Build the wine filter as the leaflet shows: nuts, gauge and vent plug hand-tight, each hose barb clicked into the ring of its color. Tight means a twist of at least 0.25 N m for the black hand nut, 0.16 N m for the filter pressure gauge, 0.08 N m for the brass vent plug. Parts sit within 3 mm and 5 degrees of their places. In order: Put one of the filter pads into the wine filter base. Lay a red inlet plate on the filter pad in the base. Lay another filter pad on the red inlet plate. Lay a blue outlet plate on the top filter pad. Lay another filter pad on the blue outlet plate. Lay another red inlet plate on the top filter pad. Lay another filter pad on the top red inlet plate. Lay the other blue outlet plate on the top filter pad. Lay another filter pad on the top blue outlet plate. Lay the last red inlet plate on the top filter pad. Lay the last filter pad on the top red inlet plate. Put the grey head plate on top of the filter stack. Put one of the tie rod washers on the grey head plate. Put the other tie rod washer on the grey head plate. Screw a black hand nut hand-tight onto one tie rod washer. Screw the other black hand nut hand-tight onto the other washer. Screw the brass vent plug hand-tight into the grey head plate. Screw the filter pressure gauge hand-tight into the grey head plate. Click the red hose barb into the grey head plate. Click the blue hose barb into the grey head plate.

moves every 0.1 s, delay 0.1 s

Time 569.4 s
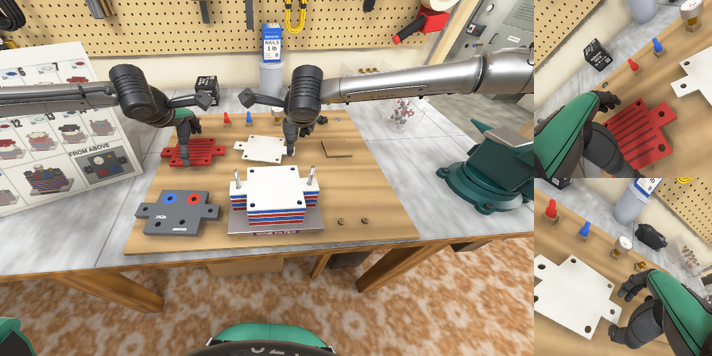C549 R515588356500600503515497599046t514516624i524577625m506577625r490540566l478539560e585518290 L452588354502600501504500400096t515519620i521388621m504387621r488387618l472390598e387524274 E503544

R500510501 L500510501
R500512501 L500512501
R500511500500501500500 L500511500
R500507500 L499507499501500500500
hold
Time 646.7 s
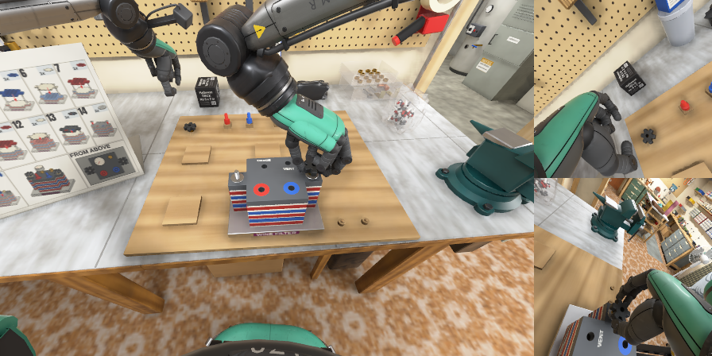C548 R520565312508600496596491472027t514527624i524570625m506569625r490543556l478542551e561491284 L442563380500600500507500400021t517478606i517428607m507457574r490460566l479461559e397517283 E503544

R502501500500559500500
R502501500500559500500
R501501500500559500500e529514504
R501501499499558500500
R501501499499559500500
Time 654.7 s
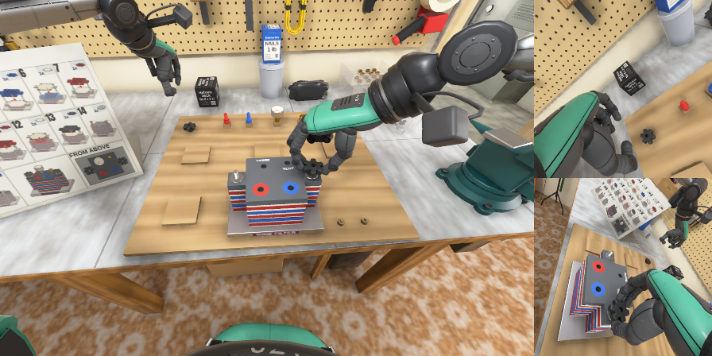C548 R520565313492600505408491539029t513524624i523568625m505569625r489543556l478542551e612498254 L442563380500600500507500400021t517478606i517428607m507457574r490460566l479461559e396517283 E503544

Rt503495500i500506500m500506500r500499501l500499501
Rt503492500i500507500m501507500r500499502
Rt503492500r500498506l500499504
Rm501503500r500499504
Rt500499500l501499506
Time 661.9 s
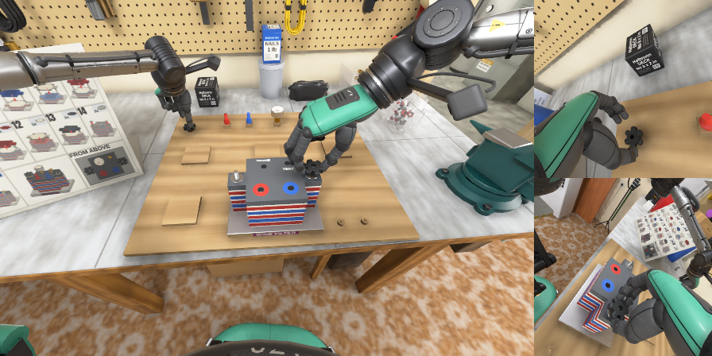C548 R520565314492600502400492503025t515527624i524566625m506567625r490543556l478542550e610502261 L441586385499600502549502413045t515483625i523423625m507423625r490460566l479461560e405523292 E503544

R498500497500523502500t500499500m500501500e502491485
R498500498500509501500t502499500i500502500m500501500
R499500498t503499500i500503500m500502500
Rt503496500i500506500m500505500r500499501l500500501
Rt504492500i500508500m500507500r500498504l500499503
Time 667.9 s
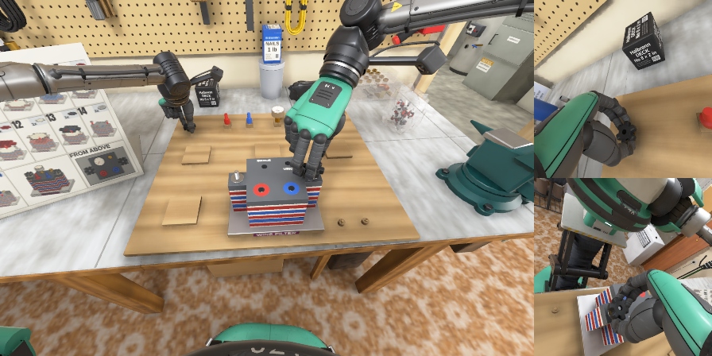C549 R520565313494600495433492426023t513527624i524567626m505564624r490542558l479541552e593500278 L441593384499600502553503415027t515473624i524431625m506431625r489457556l478458551e407525293 E503544

R501501497500558501500t506509499i498494499m501499500e544508458
R501500497499556501500t505510498i498493499m501498500r500500499l501500500e531499459
R499500496499549501500t502504499i499497499m500499500r500500499l500500499e518490465
R498500496500540501500t499499500i500500499m500501500e508487473
R498500497500525501500t500499500i500502500m500502500e502490484
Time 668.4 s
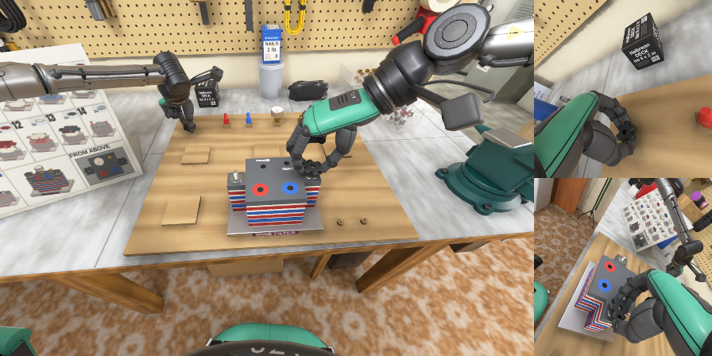C548 R520565314492600503402492518023t513527624i524567626m505564625r490541560l479540554e611501258 L441593384498600502553503415027t516473624i524431625m506431625r489457556l478458551e406525293 E503544

Rt501498500i500503500m500503500
Rt503498500i500504500m500504500
R498500498499501500500t503495500i500505500m500507500
Rt505491500i499509500m501513501r500500502l501500502
Rt506491500i499506500m502512501r500499505l500500503
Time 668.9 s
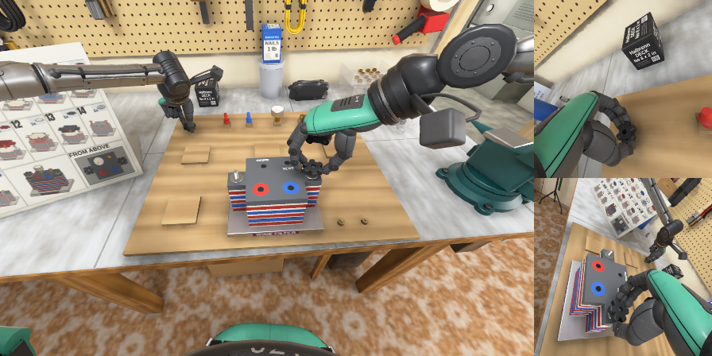C549 R520565313492600505408491539032t510523624i525571625m505568624r490541559l478540554e612498254 L441593384498600502553503415027t516473624i524431625m506431625r489457556l478458551e406525292 E503544

Rt506493500m501506501
Rt502499500m500501500r500499503l500500502
R501500501500495500500t499502500m500498500r500500502 L500498501
R501500500500482500500m500499500l501500501 L500494500
R501500500500467500500l501500501 L500490500
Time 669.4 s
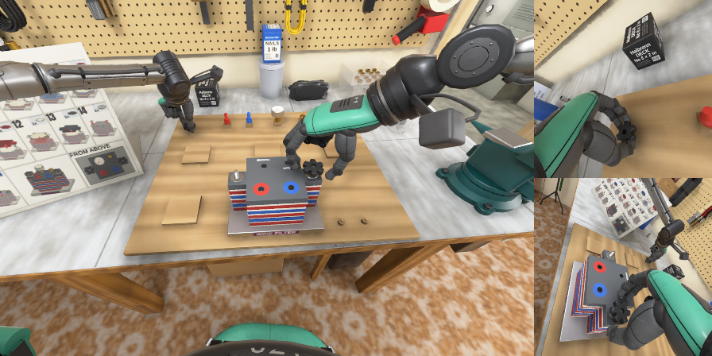C548 R520565313492600504407491537047t516515624i524577625m506578625r490540565l478540558e612499255 L441592384498600502553503415027t516473624i524431625m506431625r489457556l478458551e407525293 E503544

R501501501500454500500r500500501 L500488500
R500500501499446500500l500499501 L500484500
R499500501499442500500 L500478500
R499500500499441500500e460506544 L499475500
R499500500499442500500 L499477500
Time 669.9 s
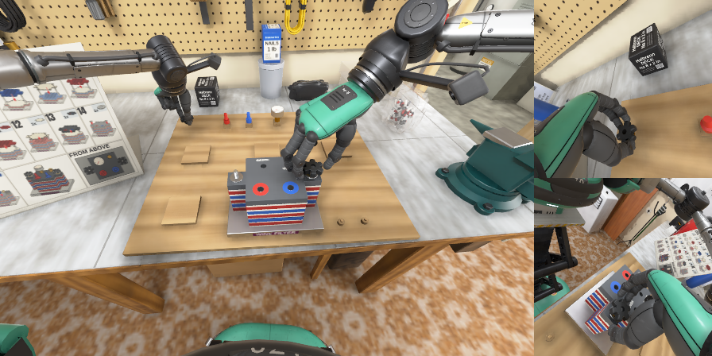C549 R520565313492600498411492455046t515516624i524577625m506577625r490540566l478539559e606511273 L441584384498600503553503415027t516473624i524431625m506431625r489457556l478458551e406522292 E503544

R499499500499442500500 L500483499
R499500499500442499500 L500492499
R499500500500442499500e452500523
R499500500500442499500e453488514
R499499500500442499500e452471504
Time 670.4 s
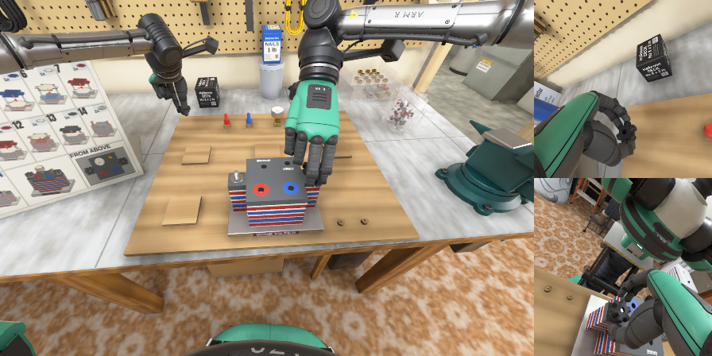C548 R520566312497600491497491400046t515516624i524577625m506577625r490540566l478539559e582513290 L441578384498600502553503415027t516473624i524431625m506431625r489457556l478458551e406520291 E503544

R500498499501442499500e459467497
R500498499501442499500e470472493
R501499499501442499500e478471488 L501500499
R501499500501442499500e489473486
R501499500501442499500
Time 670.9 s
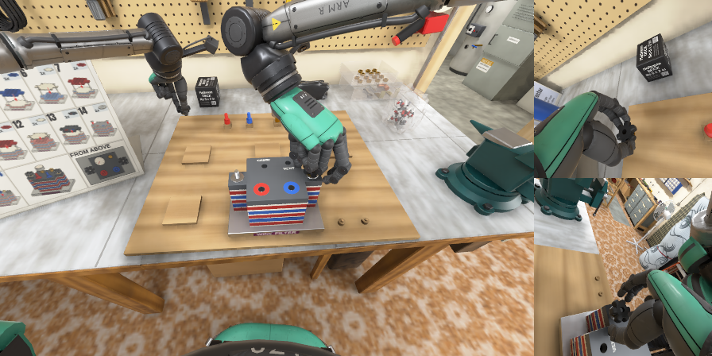C548 R520566312506600493586492449046t515516624i524577625m506577625r490540566l478539559e564499289 L441578384498600502553503415027t516473624i524431625m506431625r489457556l478458551e406520291 E503544

R501500500501442499500e513485488
R501499500501442500500e518477480
R500498499501442500500e526478476
R500499498501442500500
R500500499500442500500
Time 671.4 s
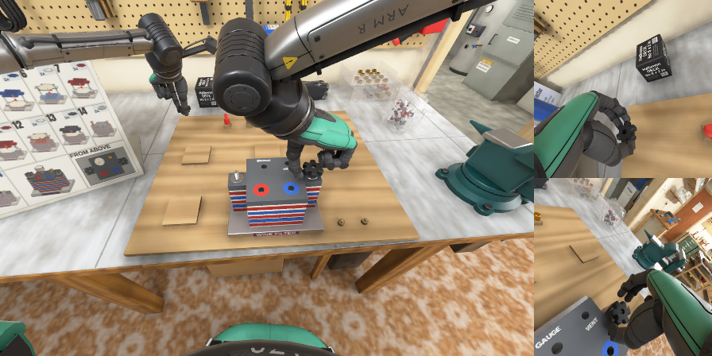C548 R520566313508600503585492552046t515516624i524577625m506577625r490540566l478539559e572488280 L441578385499600502553503415027t516473624i524431625m506431625r489457556l478458551e406520291 E503544

R501499500500442501500
R501499499500446501500t500504500i500496500m500496500
R501500498501454501500t500510500i500490500m500490500
R500500499501467501500t500502500i500499500m500499500
R499499500501484501500t501509499i499497500m500497499r500500498l501500499 Li497514496
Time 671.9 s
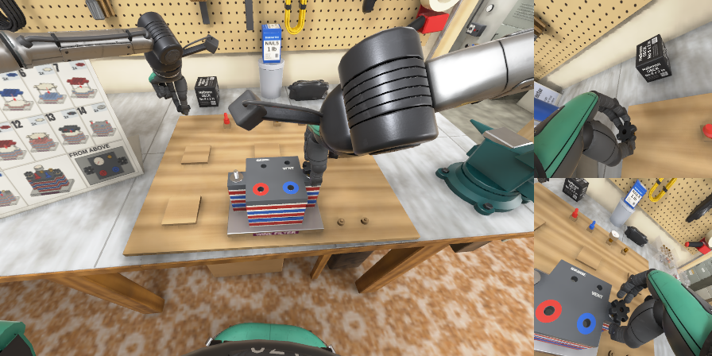C549 R520565313502600508503492600037t515520624i524573625m506573625r490540566l478539559e600496268 L441577384498600502553503415027t516473624i524431625m506431625r489457556l478458551e405520291 E503544

Rt501519495i499493498m500493497r500500497l501500497
Rt502527492i499488497m500488496r500500497 Li498513497
R500500501500506501500r500500497l501500497
R500500502500519501500t502527492i499490498m500487496r500500497
R500500502499533500500m499486496r500500497l501501498
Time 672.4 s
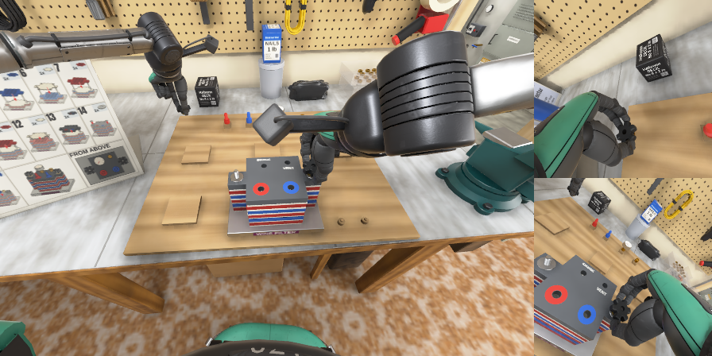C548 R520565312501600509491491599030t515524624i523568624m506571625r490540563l479539556e604498266 L441577384498600502553503415027t516473624i524431625m506431625r489457556l478458551e405520291 E503544

R500500503499547499500r500500497l500500498e446475525
R500500503500556499500l500500498
R501500502501559499500t503528491r500501497l500500498
R502500502501559499500e443490515
R502500502500560499500e449492509
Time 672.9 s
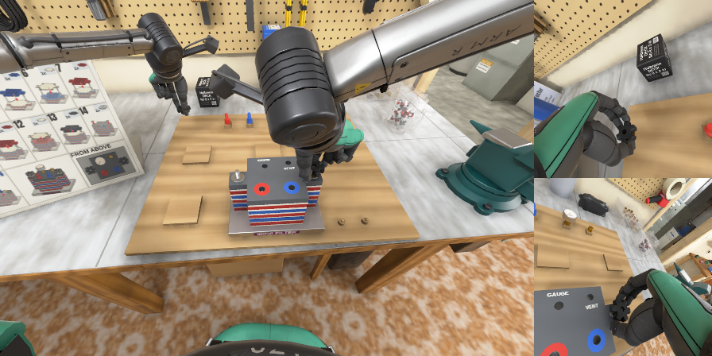C548 R520566312507600505568492573029t515524624i523567625m506570625r490540559l479540553e580490279 L441578385499600503553503415027t516473624i524431625m506431625r489457556l478458551e406520292 E503544

R502499502500560499500r500501499l500501499
R503500502500559499500
R503500502500559499500e483512512
R503500501500559499500r499501499l500501499
R503500500500559499500
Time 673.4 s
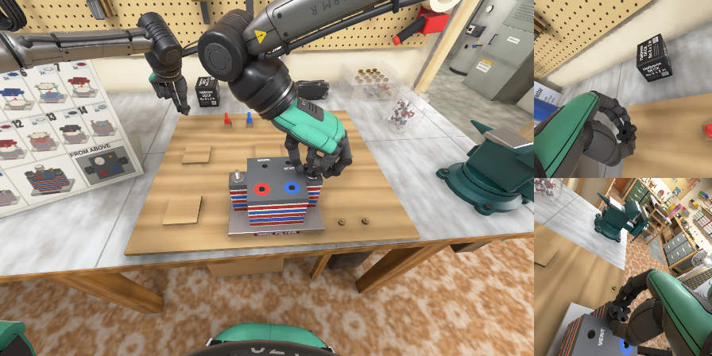C548 R520566312508600496597491475029t514524624i523566625m505570625r490541557l479541551e561492284 L441578384499600502553503415027t516473624i524431625m506431625r489457556l478458551e406520291 E503544

R503500500500559499500
R503500500500559499500e523513505
R503500499500559500500
R503500499500559500500t506527491r500501500
R502500498499559500500e545504488
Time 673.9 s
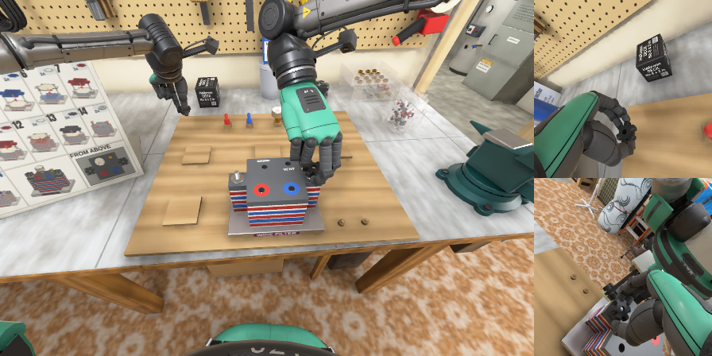C548 R520566313501600492525492403028t513525624i524566625m505569625r490542556l478541551e569498287 L441578384499600502553503415027t516473624i524431625m506431625r489457556l478458551e406520291 E503544

R502500497499559500500t507526491i498490497m501492497e556511484
R501500497499559500500
R501500497500559500500e556507468
R500500497500559501500e554508462
R499500497500559501500e549510459
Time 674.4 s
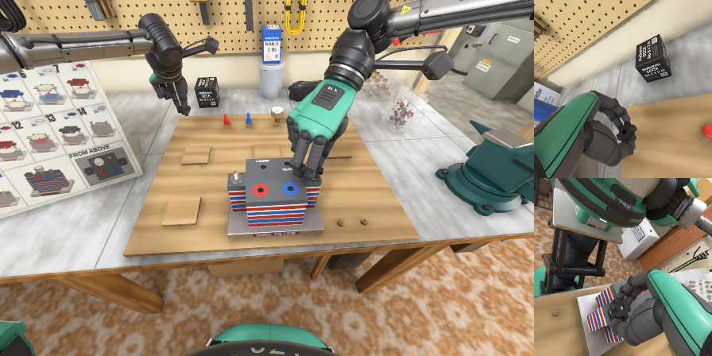C548 R520566313494600496427493432026t515526624i524568625m506566624r490543556l478541551e595500277 L441578384498600502553503415027t516473624i524431625m506431625r489457556l478458551e405520291 E503544

R498500497499558501500e540508459
R498499497499554501500t503517495i498493498m500496498e526498462
R497499498500546501500t501504499i500498500m500499500e512487468
R496499499500535501500t500499500i500501500m500501500e502482477
R497499499500519501500t500499500i500502500m500502500
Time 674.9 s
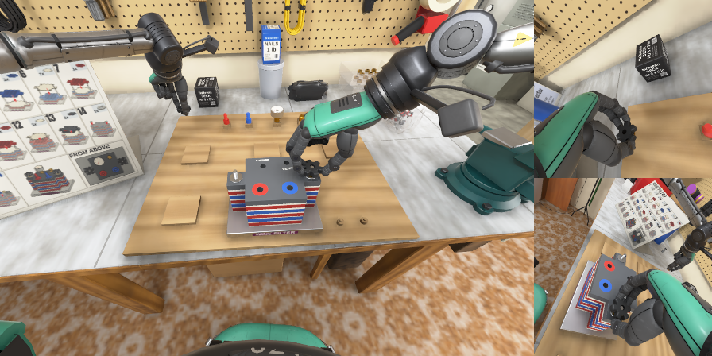C548 R520566313493600503403492524027t515525624i524568625m506566624r490543556l478541551e612500257 L441577384498600502553503415027t516473624i524431625m506431625r489457556l478458551e405520291 E503544

R498499500t501500500i500504500m500503500
Rt501500499i500504500m500504500
Rt501495500i499508501m501509501r500499502l500499501
Rt501495500i499508500m501510501r500498504l501498505
Rt501495501i499505501m501506501r500499503l500499504
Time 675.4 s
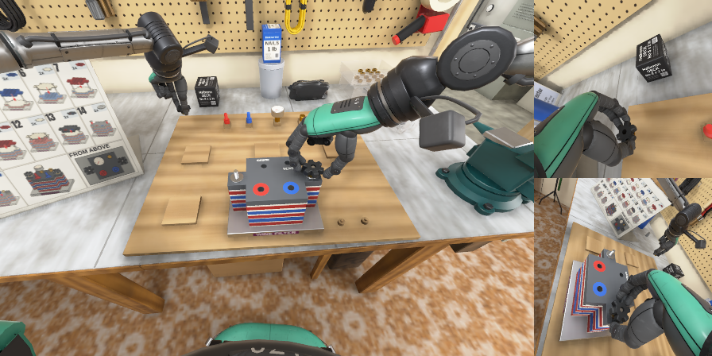C549 R520566313492600505408491539037t515520624i524573625m506571624r490543557l478541551e611497254 L441577384498600502553503415027t516473624i524431625m506431625r489457556l478458551e405520291 E503544

R500500500500493500500t500499500i500501500r500499506l500499503 L500497499500503500500
R500500500500480500500i500499500l500499504 L501493498501507500500
R501500501500466500500t500501500r500499505 L502488496502512500500e489494491
R501500501500454500500r500500502l501500503 L502482494502517500500e483493485
R500500501499447500500r500500502 L501478493502521500500e482494484
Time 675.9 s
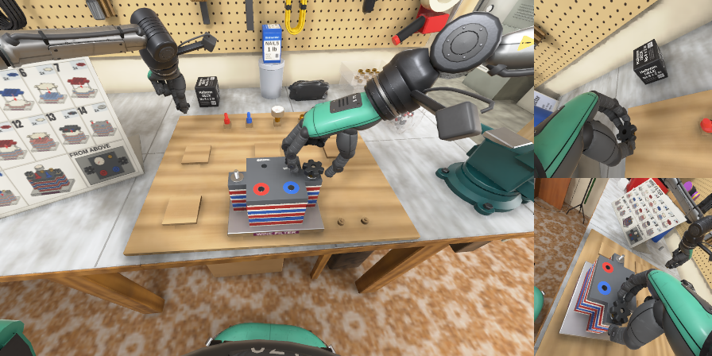C548 R520565313492600503401492513045t515516624i524577625m507577625r490540564l478539558e613505260 L441575384498600504544504410027t516473624i524431625m506431625r489457556l478458551e403519289 E503544

R499500501499444500500r500500501 L500477492502523500500
R499501500499444500500l500500501 L500481493502520500500
R499500500499445500500 L501484495502515500500
R499500500499445500500e453503535 L501490497501509500500
R500500500500444499500
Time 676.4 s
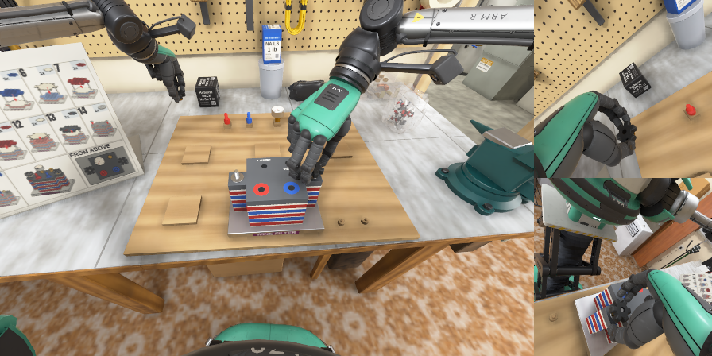C548 R520566312493600494436491423045t515517624i524577625m507577625r490540566l479539559e598512281 L442564380500600509510509401027t516473624i524431625m506431625r489457556l478458551e395518281 E503544

R499500500500444499500 L501499499500501499500
R499499500500444499500e454494517
R499499500500444499500e455477506
R500499499501445499500e458467498
R500499499501445498500e467471494
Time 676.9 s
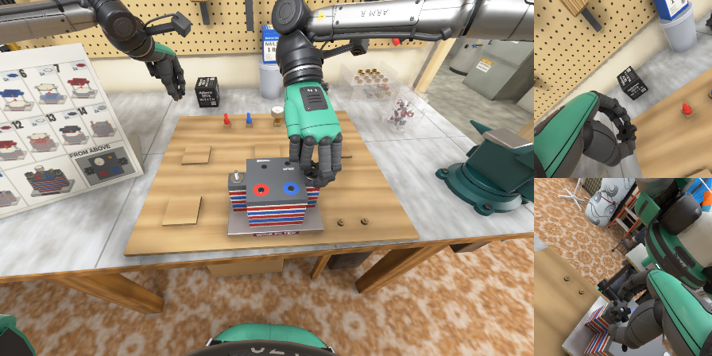C548 R520566312500600491533491406045t515517624i524577625m507577625r490540566l478539560e574509291 L442563380501600509506509401027t516473624i524431625m506431625r489457556l478458551e394518280 E503544

R501499499501444498500e478476492 L500498500
R501499500501444499500e486474488
R501499500501445500500e496477487
R500499500501445499500
R500499499501444499500e514482485
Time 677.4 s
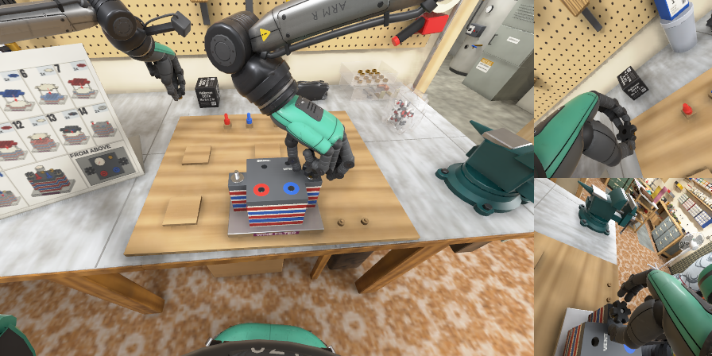C548 R520566312508600496598492479045t515517624i524577625m507577625r490540566l478539560e564496287 L442563380501600509506509401027t516473624i524431625m506431625r489457556l478458551e394518281 E503544

R500499499500449500500t500505500i500495500m500495500e516478480
R501499499500459500500t500511500i500489500m500489500
R501499499500473500500t500511500i500489500m500488500
R501499500500487500500t500501500i500501500m500501500
Rt500511498i499498499m500500499r500500498l500500499
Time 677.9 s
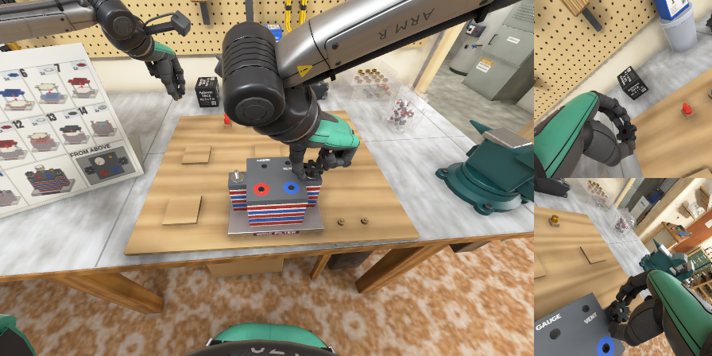C548 R520566313508600504582491557033t516521625i524570626m507568625r490540566l478539560e573488280 L442563380501600509506509401027t516473624i524431625m506431625r489457556l478458551e394518281 E503544

Rt500522494i499492498m499496497r500500497l501500497
R500500500501507500500t501528491i499489497m499490496r500500497
R501500500501517500500r500500497l501501497
R502500501500528500500t503529491i498485496m500490497r500500497e481501506
R502499502500537500500r500500497l501501498
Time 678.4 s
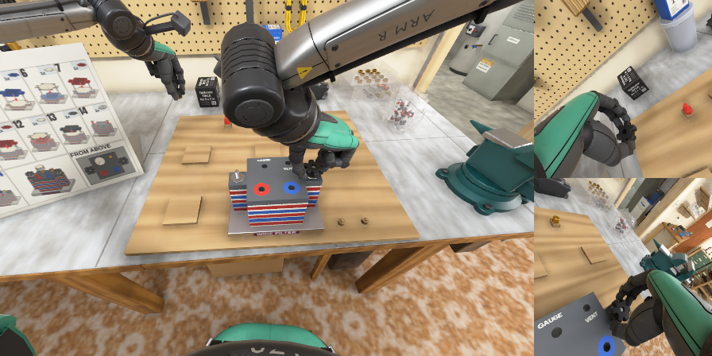C548 R520566312508600504585491551030t515524624i524570625m506566623r490540563l479539556e571489280 L442563380501600509506509401027t516473624i524431625m506431625r489457556l478458551e394518281 E503544

R502499501500538499500t504528491r500500497l500500498
R502500500500533499500m500492497l500500498
R502500500500523500500t505529491r500501497l500500498
R502499500500511500500
hold
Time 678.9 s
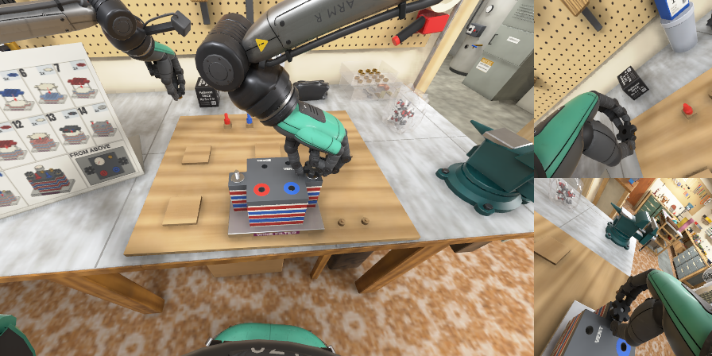C548 R520566312509600498600491497029t514523624i524569625m506566624r490540559l479540553e563492284 L442563380501600509506509401027t516473624i524431625m506431625r489457556l478458551e394518280 E503544

Rt506529490r500501499l500501499
hold
R502500500500506500500
R502500500500516500500t507529491i497485496r499501499l500501499
R502500500500526499500
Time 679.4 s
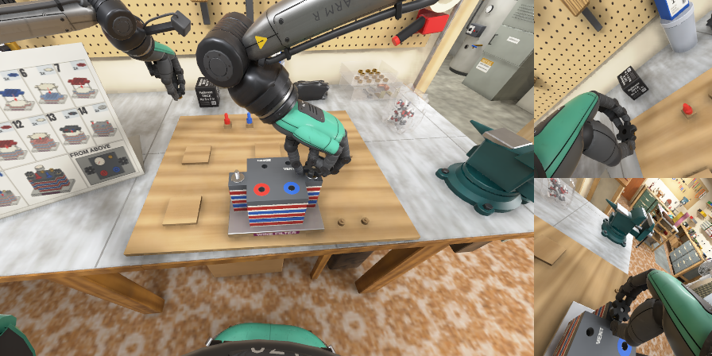C548 R520566312509600498599491493029t514523624i524569625m506566624r490542557l478541552e563492284 L442563380501600509506509401027t516473624i524431625m506431625r489457556l478458551e394518281 E503544

R502500500500534499500e495505504
R502500500500538499500
R502500500500540500500
R502500500500540500500
R502500500500540500500
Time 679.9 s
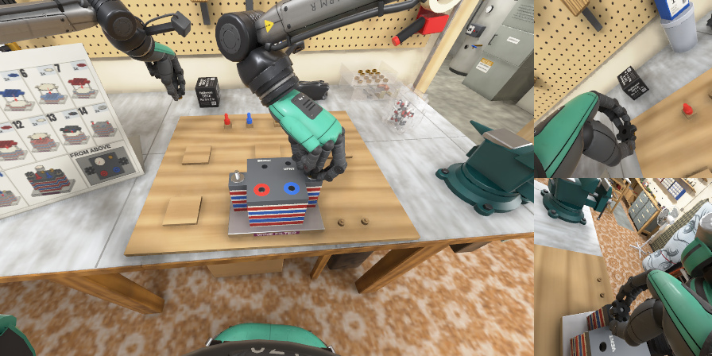C548 R520566312506600493578491439029t515523624i524569625m506566624r490542556l478542551e562495287 L442563380501600509506509401027t516473624i524431625m506431625r489457556l478458551e394518281 E503544

R502500500500540499500e512503500
R502500499500541499500e521507500
R501500499500541500500
R501500499500540501500t508529491m499492498
R501500499500540500500
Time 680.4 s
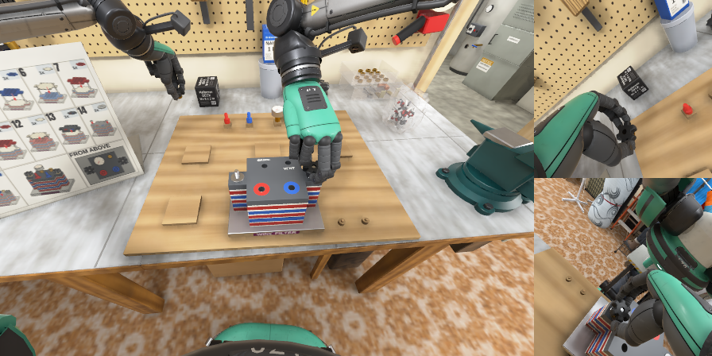C549 R520566312501600491518491402029t513523624i524569625m506566624r490542556l478542551e570498287 L442563380501600509506509401027t516473624i524431625m506431625r489457556l478458551e394518280 E503544

R500500499499540500500e533503490
R500500499499540500500t510529491i498484495m500491497e536505488
R500500499500540500500e540506484
R500500499500540500500e540506480
R500500499500540501500t512529491m499490497
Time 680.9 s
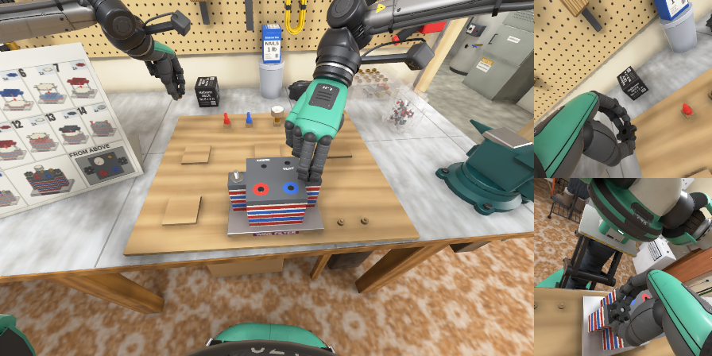C548 R520566312495600493449491414029t512523624i524569625m507567624r490542556l478542551e588500281 L442563380501600509506509401027t516473624i524431625m506431625r489457556l478458551e394518281 E503544

R499500500500536501500e533505477
R499500500500530500500t514530490
R499500502500521500500t509525491m498488496
R498500503500511500500
Rt515526491m498485494
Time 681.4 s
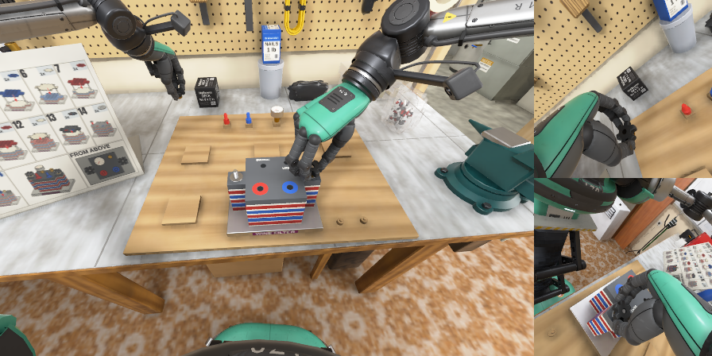C548 R520566312492600496411491455026t511527624i524566624m508569625r490542556l478542551e602501272 L442563380501600509506509401027t516473624i524431625m506431625r489457556l478458551e393518281 E503544

Rt506526492i498491498m499487495 Lt501475491i498513496m500512496
hold
R500500501t501514497i499494499m500494498
Rt499500500i500499499m500500501 Lt503474491m500512495
Rt500499500i500500499m500501500
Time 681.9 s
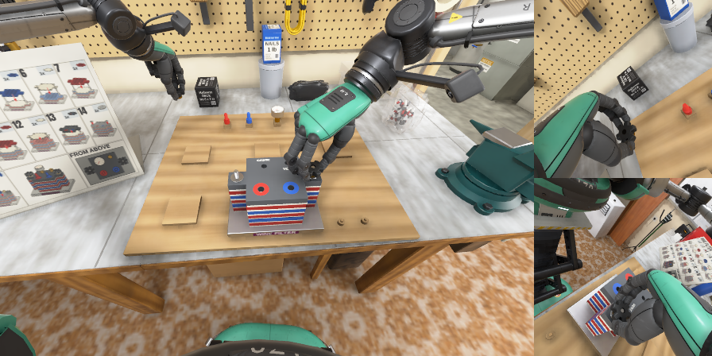C548 R520566312491600497410491458027t513526624i525567625m507569625r490542556l478542551e602501271 L442563380501600509506509401027t515473624i524431625m506431625r489457556l478458551e393518281 E503544

Rt500498500i499501500m500501500
R500500501t500498500i499501500m500502500
Rt499498500i500502500m500503500
Rt500493500i500508500m500506500r500500503l500499503
Rt501493500i499509501r500499504
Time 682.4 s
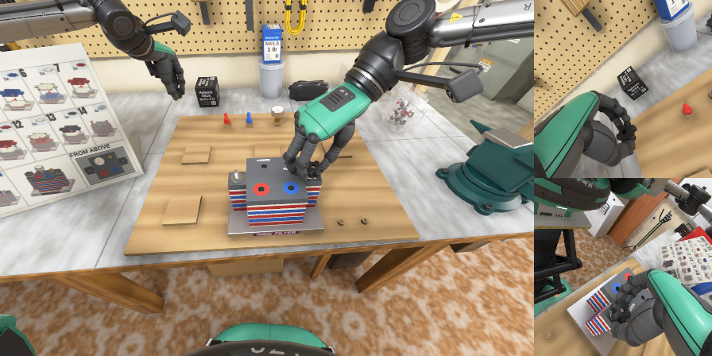C548 R520566312491600497409491459035t513521624i525570625m507573626r490542556l478542551e603501270 L442563380501600509506509401027t515473624i524431625m506431625r489457556l478458551e394518281 E503544

Rt502495500i499506500r501497504l501498506
Rt502499500i499501500r500499505l500499503
Rt501501500i500499500r500499505l500500503
Rr500501503l500500502
Rr500500502
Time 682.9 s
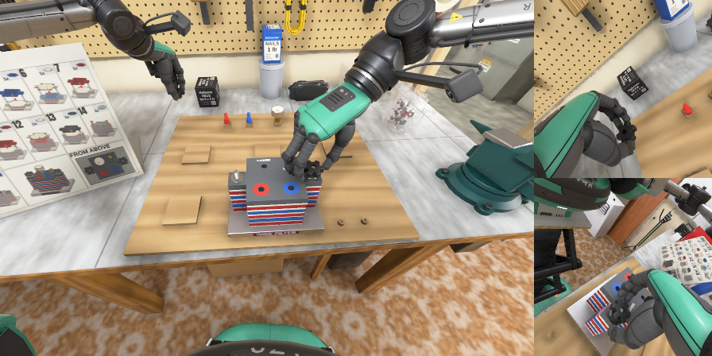C548 R520566312491600497409491459046t515516624i524577625m507577626r490540564l478540557e603501270 L442563380501600509506509401027t515473624i524431625m506431625r489457556l478458551e394518281 E503544

Rr500500502
R500499500500497500500l501500501
R500498500500493500500
R500496500500486500500
R500494500500479500500l500499501
R500492500500472500500
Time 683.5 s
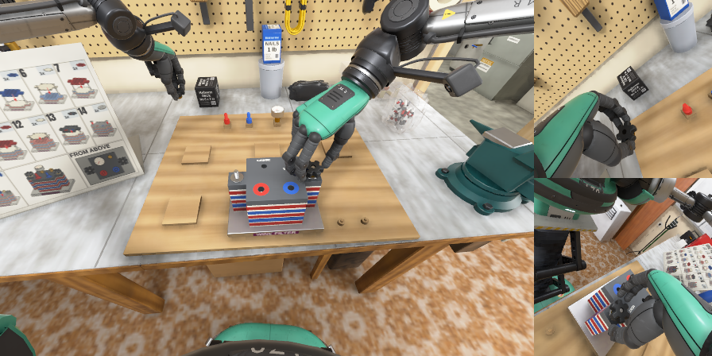C548 R520565313492600496415491449045t515517624i524577625m507577626r490540566l479540559e601502273 L442563380501600509506509401027t515473624i524431625m506431625r489457556l478458551e394518281 E503544

R499491500500465500500
R499492501500459500500
R499496501500454499500
R499499500500451499500
R499500500500450499500e459501518
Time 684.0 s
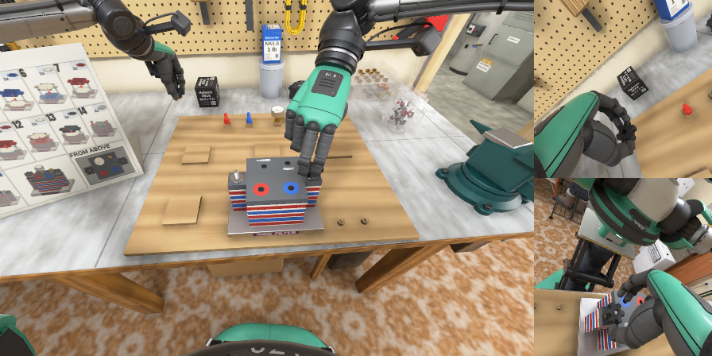C548 R520561313495600492466491406045t515517624i524577625m507577626r490540566l478539560e586504284 L442563380501600509506509401027t515473624i524431625m506431625r489457556l478458551e394518281 E503544

R499500500500450499500
R499499499500449499500e464491506
R499499499500449499500e467480497
R500499499500450499500e473475491
R500500499500450500500e482480491
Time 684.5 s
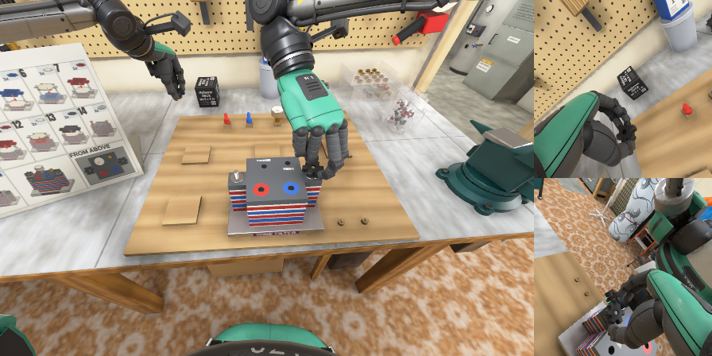C548 R520561312503600492555491417045t515517624i524577625m507577626r490540566l478539560e567501289 L442563380501600509506509401027t515473624i524431625m506431625r489457556l478458551e394518281 E503544

R500500499500450500500e490481489
R500499499501452500500e495479486
R500499499501456500500
R500499499500461499500
R500499499500468499500e510491492
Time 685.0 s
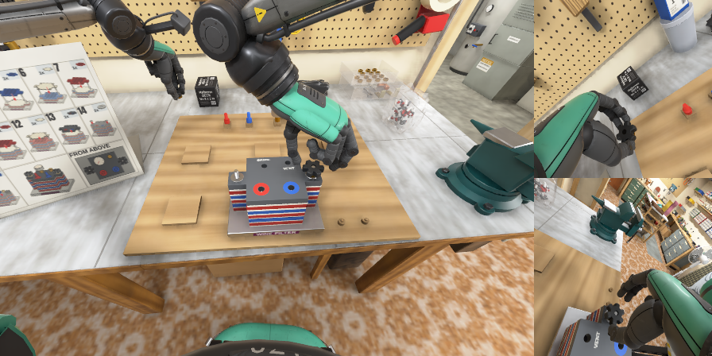C549 R520561312508600498599491490045t515517624i524577625m507577626r490540566l478539560e563491283 L442563380501600509506509401027t515473624i524431625m506431625r489457556l478458551e394518281 E503544

R500500500500476500500
R500500500500483500500
R500496500500490500500
R501488500e508501499
R506487508500495501500
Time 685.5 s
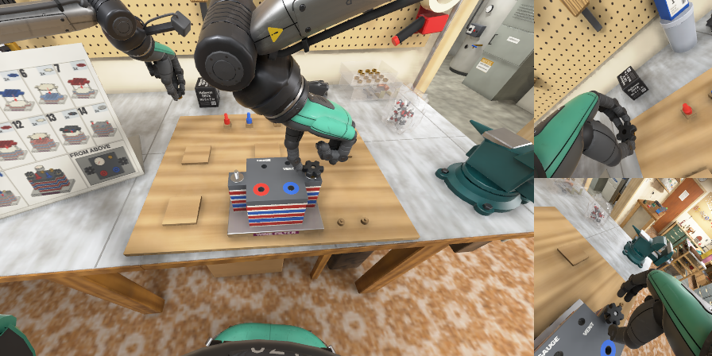C548 R520561313509600501595491531045t515517624i524577625m507577626r490540566l478539560e568488281 L442563380501600509506509401027t515473624i524431625m506431625r489457556l478458551e394518281 E503544

R515493521500489501500
R524498533500483501500 L503499496500498500500
R529502540499480501500 L507499490500494500500
R531504542499478502500 L513498481500488500500
R531505543500478502500 L519497472499481500500
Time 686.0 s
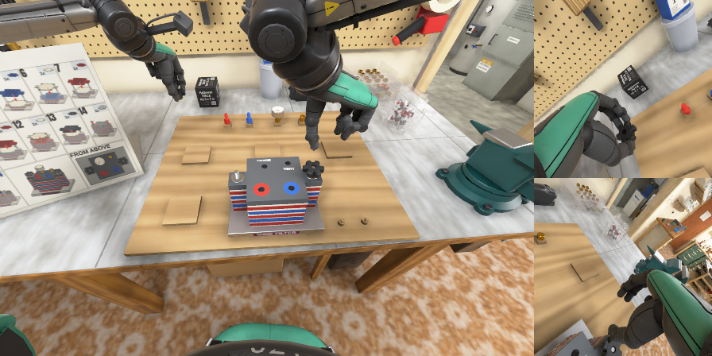C548 R529557325507600502585493552045t515517624i524577625m507577626r490540566l478539560e580491279 L443563378501600509510509401027t515473624i524431625m506431625r489457556l478458551e394518280 E503544

R531505543500478501500e531512490 L525496464499476500500
R531504543500478501500 L528496458500473501500
R531504544500478502500 L529496455500471501500e522481512
R531505544500478502500 L530495455500470501500
R531505544500478501500 L531495455499470501500
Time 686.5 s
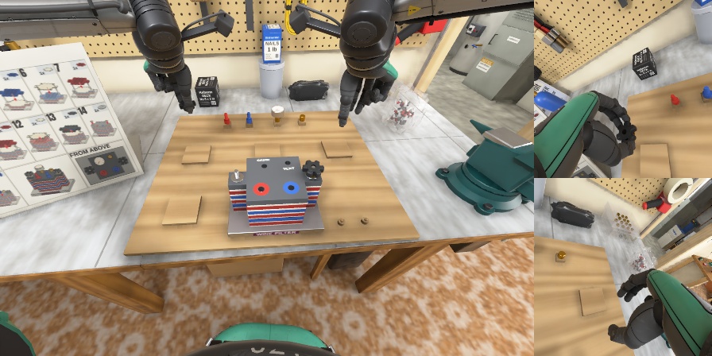C548 R545559349504600502558496582045t515517624i524577625m507577626r490540566l478539560e596499275 L456562359497600509551509415027t515473624i524431625m506431625r489457556l478458551e399511283 E503544

R531505544500478501500 L531496455499471500500e536482516
R531504545500478501500 L531496455499471500500e542473511
R532504544500478501500 L530496455499470500500e547466505
R530504542500479501500 L530495454499470500500e549464499
R527503539500481501500 L530495454498470500500e550465493
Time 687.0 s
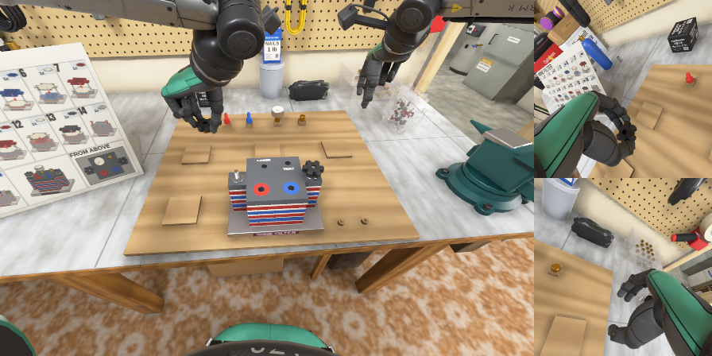C548 R561562372502600500520499598045t515517624i524577625m507577626r490540566l478539560e602508276 L472560335494600506588509453027t515473624i524431625m506431625r489457556l478458551e419499290 E503544

R522503532500484501500 L528495457498471500500e548469489
R515502523501488501500 L526496461499474500500e542474486
R508501514501493501500 L521498469499479500500e534480486
R503500505 L514502479499486499500e523488491
L507503488499492499500e511496496
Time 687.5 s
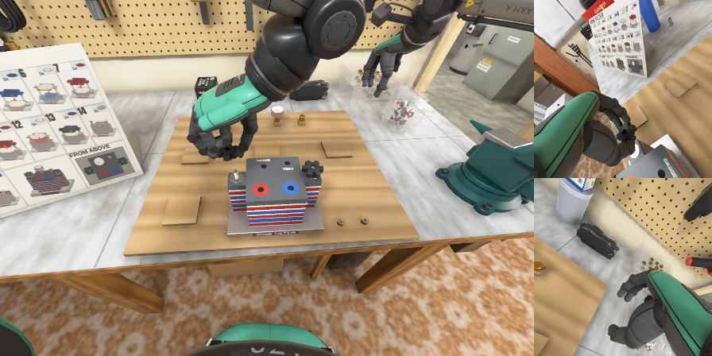C549 R571563387500600499494501600045t515517624i524577625m507577626r490540566l478539560e598516282 L485558313491600502600509500027t515473624i524431625m506431625r489457556l478458551e441484284 E503544

hold
hold
R500499501
hold
hold
